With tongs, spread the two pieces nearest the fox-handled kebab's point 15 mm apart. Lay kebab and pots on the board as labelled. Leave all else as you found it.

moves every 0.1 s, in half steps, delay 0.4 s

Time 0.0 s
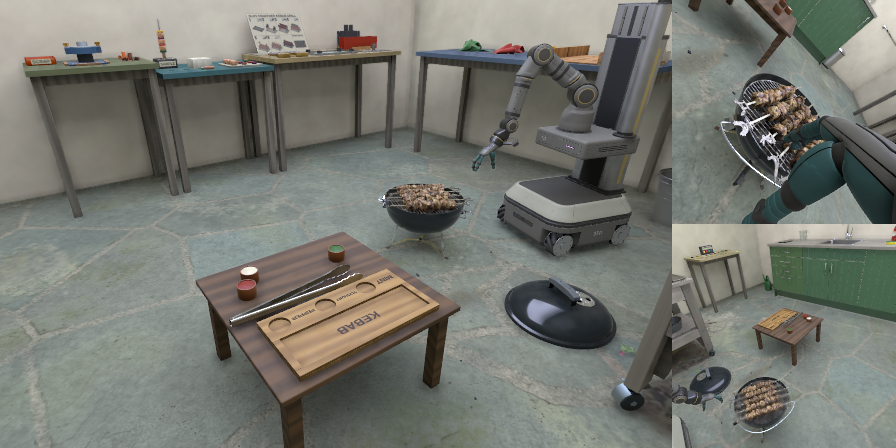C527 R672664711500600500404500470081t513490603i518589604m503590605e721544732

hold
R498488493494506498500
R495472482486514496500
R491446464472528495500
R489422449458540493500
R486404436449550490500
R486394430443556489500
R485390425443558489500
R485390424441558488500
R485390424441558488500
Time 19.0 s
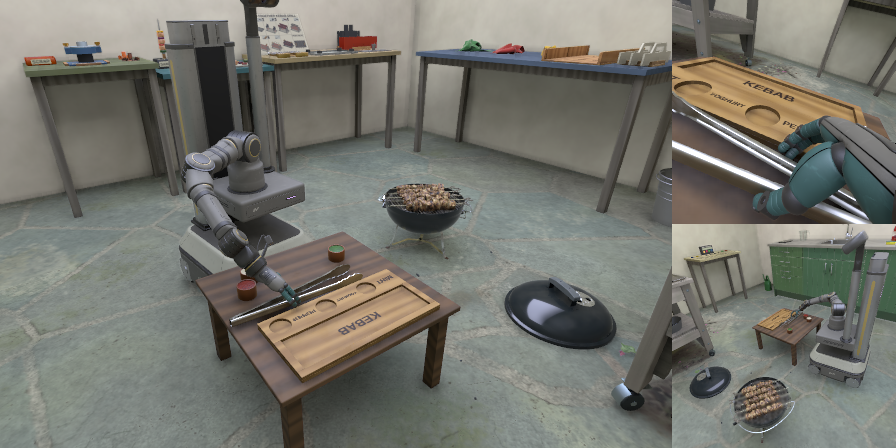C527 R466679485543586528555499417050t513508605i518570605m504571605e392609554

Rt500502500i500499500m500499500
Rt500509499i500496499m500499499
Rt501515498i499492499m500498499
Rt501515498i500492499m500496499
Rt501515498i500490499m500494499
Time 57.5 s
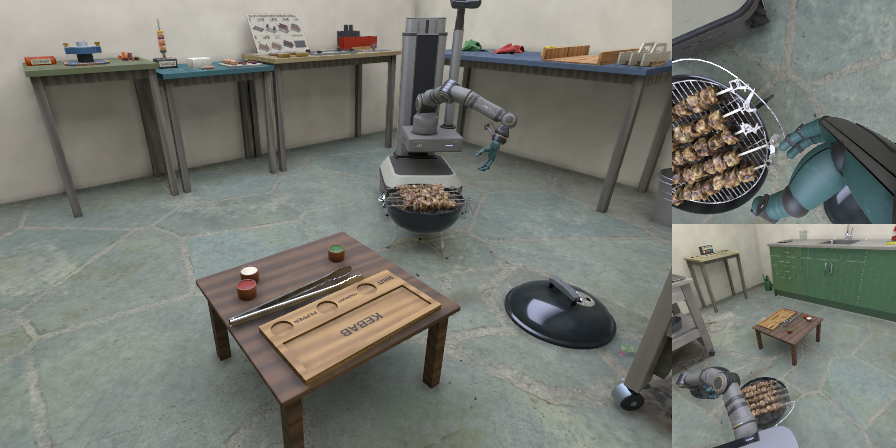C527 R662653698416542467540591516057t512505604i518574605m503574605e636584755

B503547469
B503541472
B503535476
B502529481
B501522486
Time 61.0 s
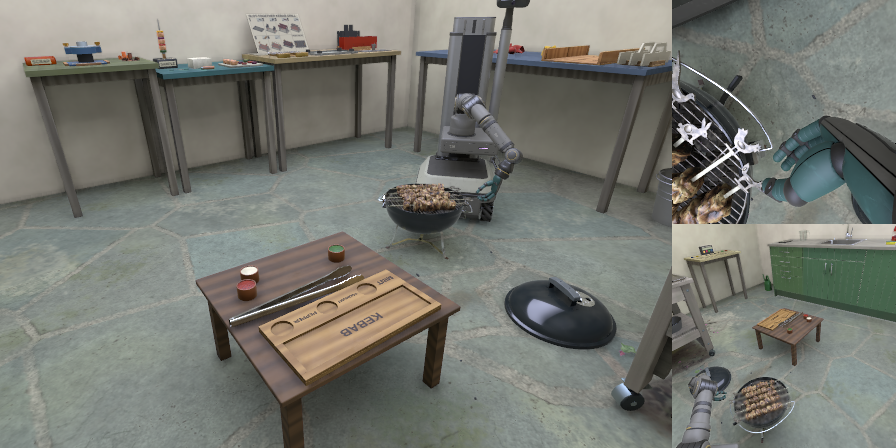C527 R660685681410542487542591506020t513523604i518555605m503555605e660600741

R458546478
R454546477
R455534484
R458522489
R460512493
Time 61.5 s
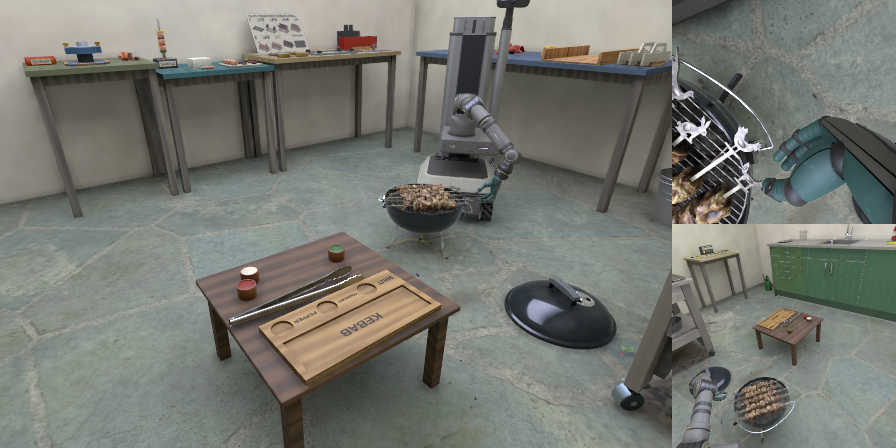C527 R659687680410542487542591506020t513523604i518555605m503555605e660602741

R464506496
R474502497
hold
R494500500
hold
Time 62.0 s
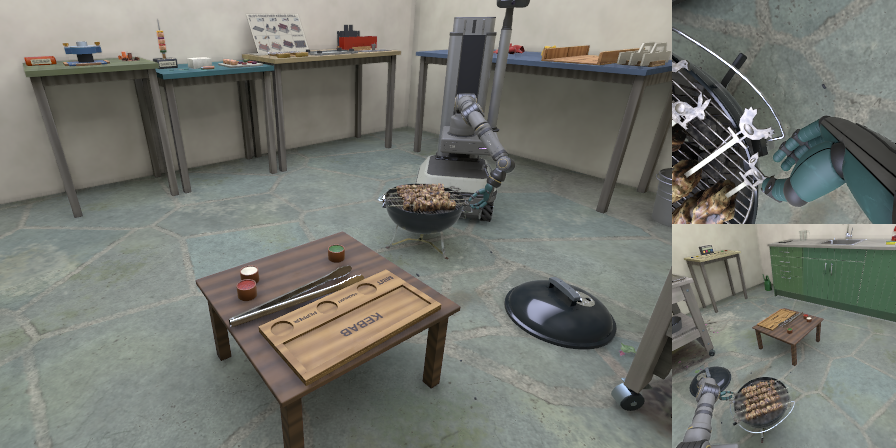C527 R650693677410542487542591507020t513523604i518555605m503555605e659608741

hold
hold
Rt500505500i500496500m500495500
hold
Ri500496500m500495500
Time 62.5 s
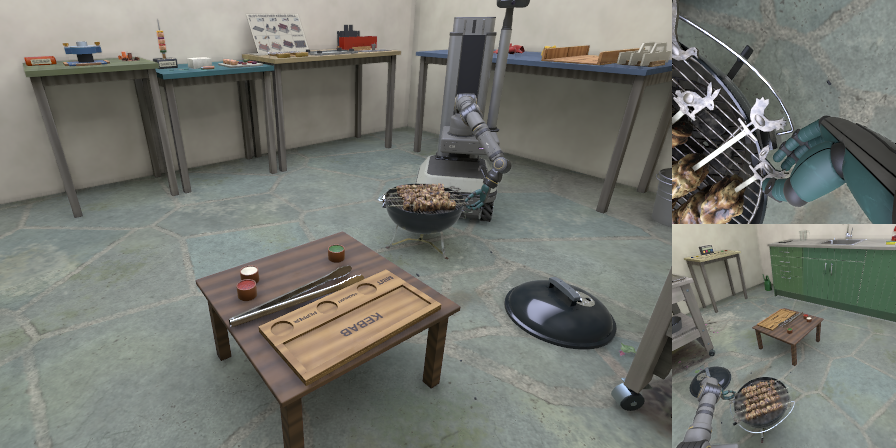C527 R647694677410542487542591506020t513523604i518555605m503555605e658608741

Rt500504500i500496500m500494500
Rt500504500i500496500m500494500
Rt500504500i500496500m500494500
Rt500504500i500496500m500495499
Rt500504500i500496500m500499499
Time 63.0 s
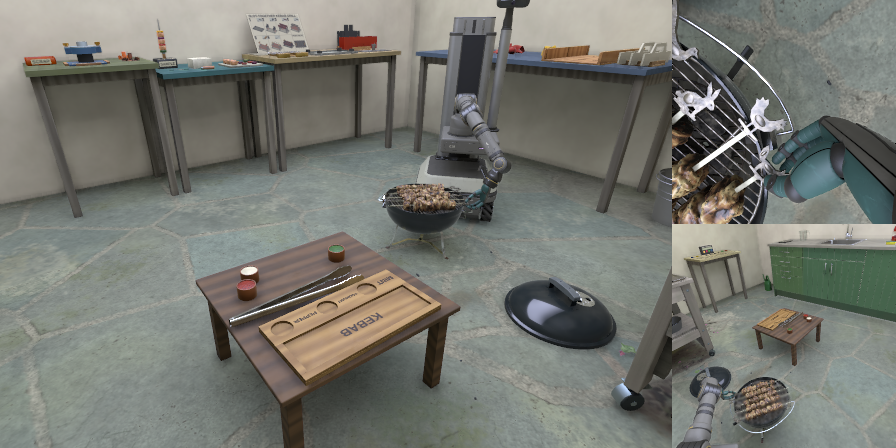C527 R647694677410542487542591506011t513527604i518552605m503551605e658608741

Rt500499500i500495500
Rt500501499i500497500m501498499
Rt500506498i500497498m501495498
Rt501512496i499495497m500494498
Rt501513496i499494497m500495498
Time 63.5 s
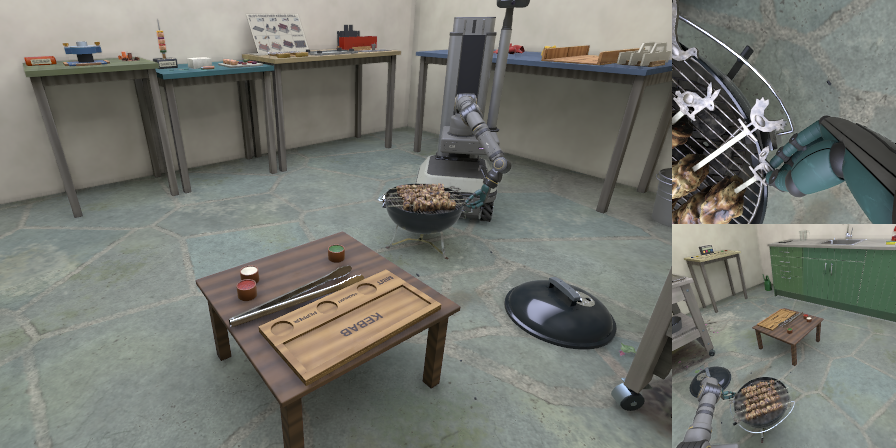C527 R647694677410542487542591506002t513532605i518546605m503545606e658608741

Rm500495498
R499496496
R501494488i500493497m501494497
R501492480500502500500
R501496473500508500500
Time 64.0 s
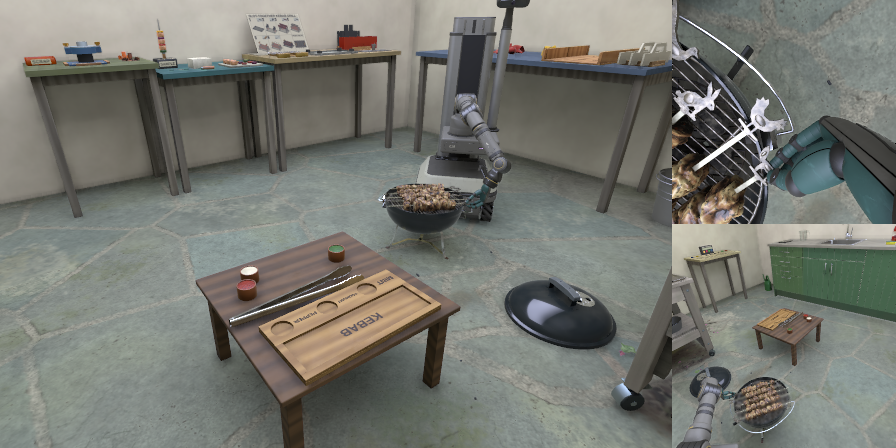C527 R647694677410542487542591506000t513533604i517545605m503544606e658608741

R501498465498512499500
R501502465498516499500
R500502475498514499500
R499502487
R497498495500504500500
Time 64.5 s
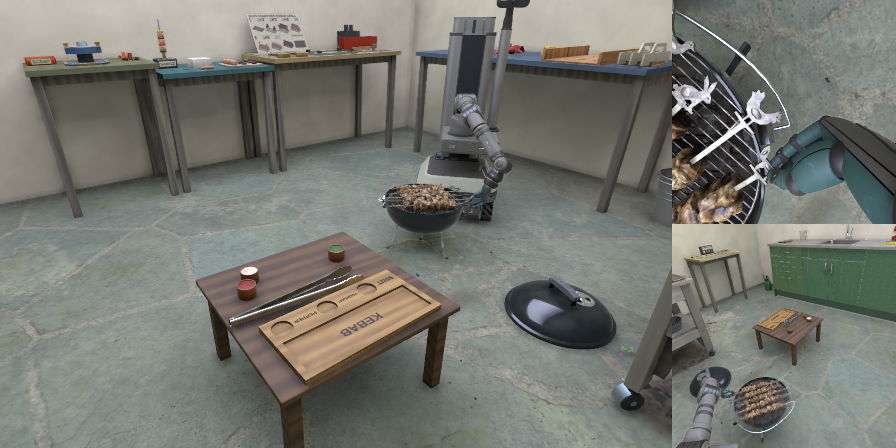C527 R647693674410542488542591506000t513534604i518545605m504545606e660611741

hold
hold
R500500500
hold
hold
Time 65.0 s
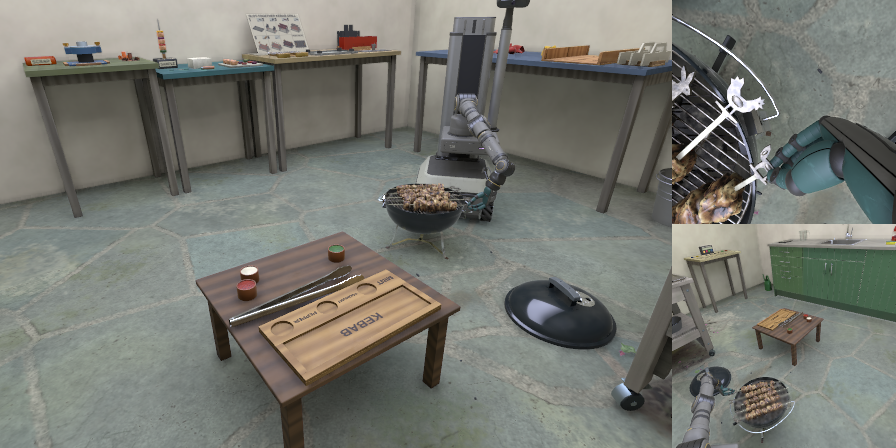C527 R647694670410542495542591502000t513534604i518545605m504545606e670623742

hold
Rt501508497i499495498m500495498
Rt500503499i500498499m500498499
Rt500499500i500501500m500501500
Rt500499500i500501500m500501500
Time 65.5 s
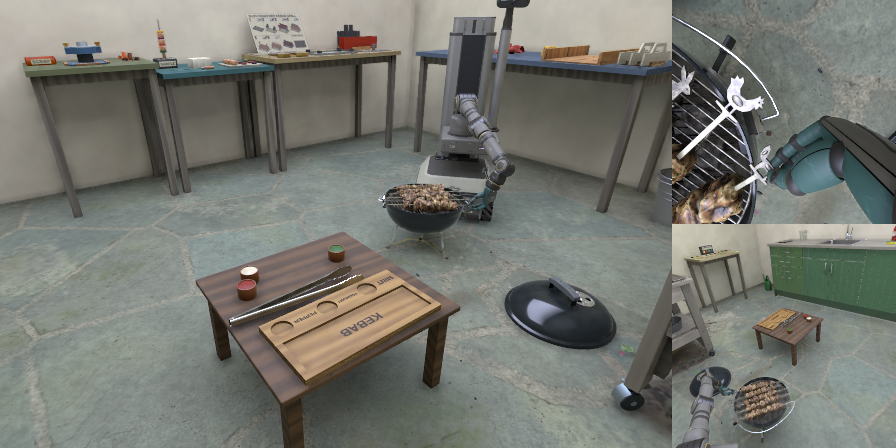C527 R647694670410542495542591502000t513534604i518545605m504545606e671624742

Rt500498500i500502500m500502500
Rt500497500i500502500m500502500
Rt500494500i500506500m500507499
Ri500506500m500507499
Rt500496500m500505499
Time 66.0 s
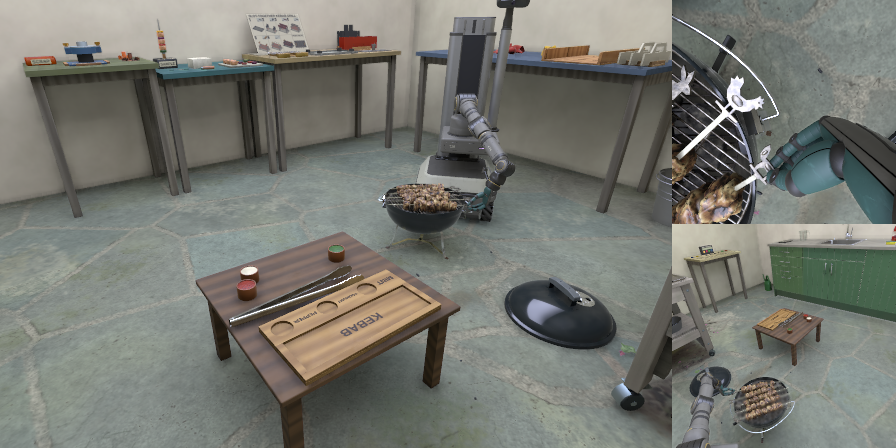C527 R647694670410542495542591502002t513532604i518547605m504546606e671624742

Ri500502500
hold
R493500504500502500500t500499500
R486500507
R480500511500504500500
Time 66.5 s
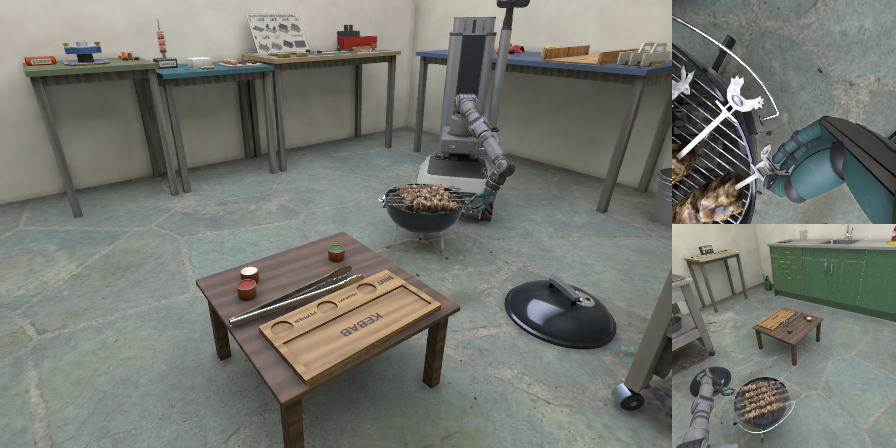C527 R647693670410542495542591502014t513527604i518553605m504553605e671624742

R480500511500504500500
R485500510
R490500506
hold
hold
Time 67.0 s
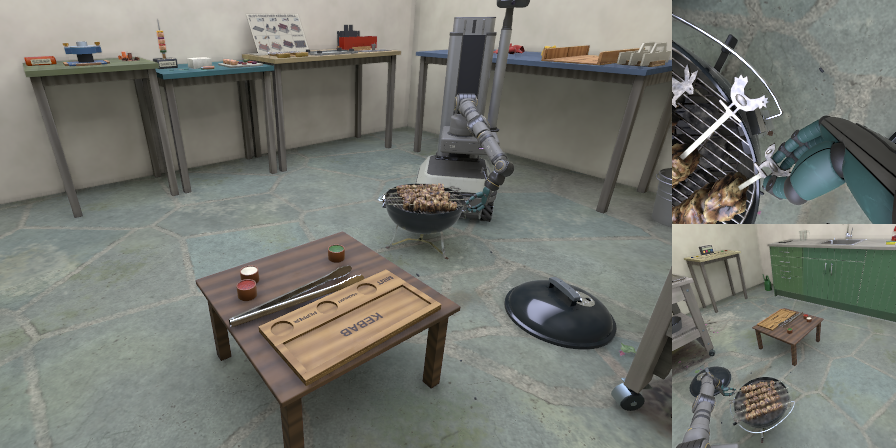C527 R646694671409542496542591502016t513525604i518554605m504554605e668622742

hold
Rt500502500i500498500m500498500
Rt500504500i500496500m500495500
Ri500496500
Rt500504500i500495500m500495500
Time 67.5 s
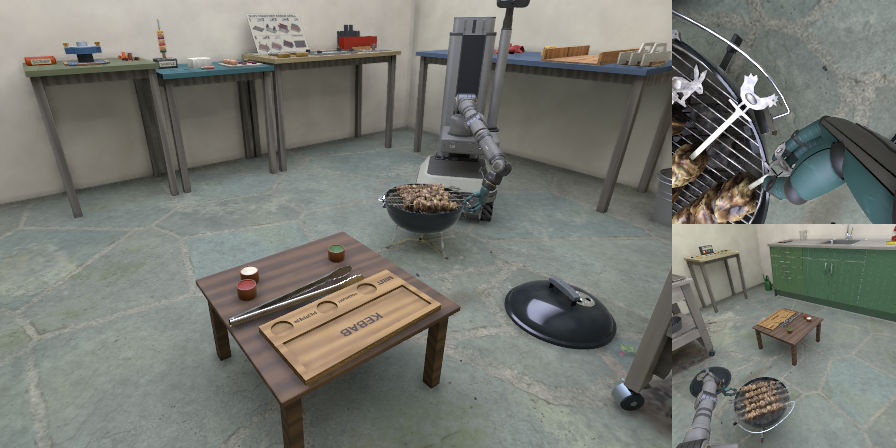C527 R644694672409542497542591501016t513525604i518554605m504554605e665620741

Rt500504500i500495500m500495500
Ri500495500m500495500
Rt500504500i500495500m500495500
Rt500502500i500499500m500497500
Rt500504499i500497499m500499499
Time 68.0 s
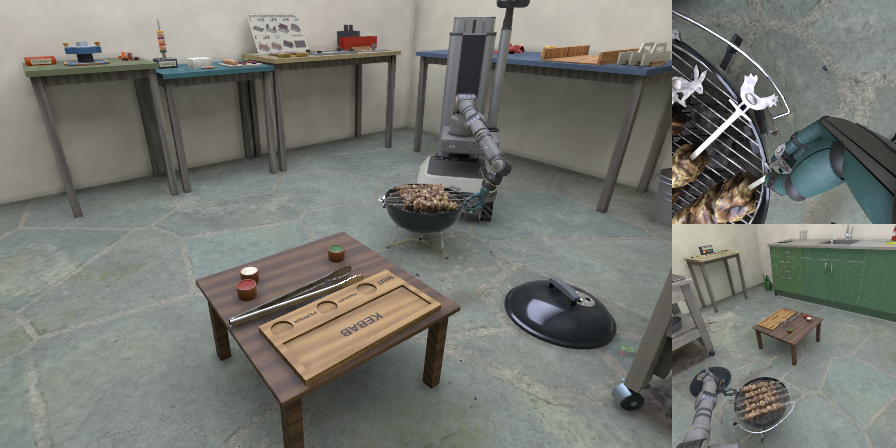C527 R644694672409542497542591501008t513529604i518550605m504549605e665620741

Rt501510496i499494497m500498498
Rt501514494i499491496m500497497
Rt501512495i499492497m500496498
Rt501512496m500495498
hold
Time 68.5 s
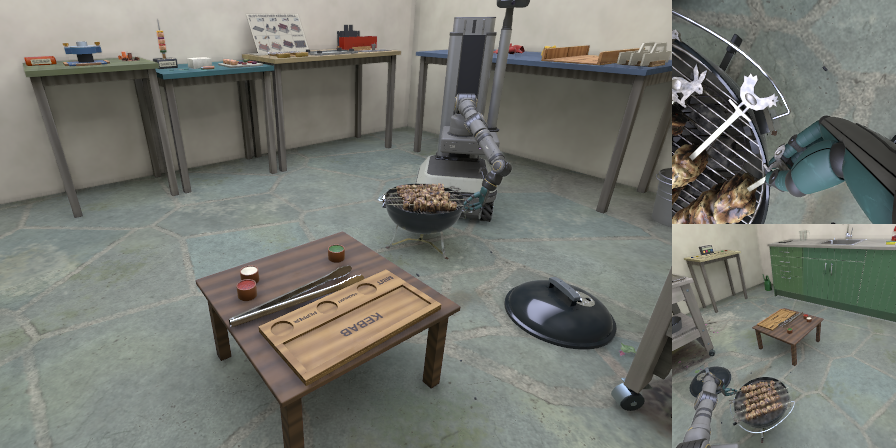C527 R644694672409542497542591501002t513531605i518546606m504545606e665620741

hold
hold
R500474500499500502500t502516494i499490496m500494497
R499446502500500506500t503525487i499483492m500491495
R498408501499500510500t504529483i499480489m501489494
